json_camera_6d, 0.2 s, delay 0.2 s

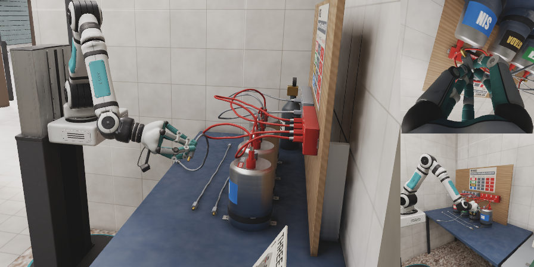R -29 36 1172, 97 24 3, 15 -72 68, 10, tips 0 -8 149, 26 -5 145, 16 15 149, -1 9 151, 1 1 147. Base. Camera 635, 0 -96 -29
{"arm": {"position": [-0.029, 0.036, 1.172], "rotation": [-0.179, 0.657, 0.732, 0.154, -0.716, 0.681], "gripper": 0.010, "thumb": [0.000, -0.008, 0.149], "index": [0.026, -0.005, 0.145], "middle": [0.016, 0.015, 0.149], "ring": [-0.001, 0.009, 0.151], "little": [0.001, 0.001, 0.147]}, "base": [0.000, 0.000, 0.000]}

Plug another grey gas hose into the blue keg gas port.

{"arm": {"position": [0.039, 0.031, 1.175], "rotation": [-0.114, 0.428, 0.896, 0.063, -0.897, 0.437], "gripper": 0.036, "thumb": [0.000, 0.022, 0.127], "index": [-0.006, 0.001, 0.126], "middle": [-0.010, -0.014, 0.121], "ring": [0.021, -0.029, 0.118], "little": [0.034, 0.011, 0.119]}, "base": [0.000, 0.000, 0.000]}
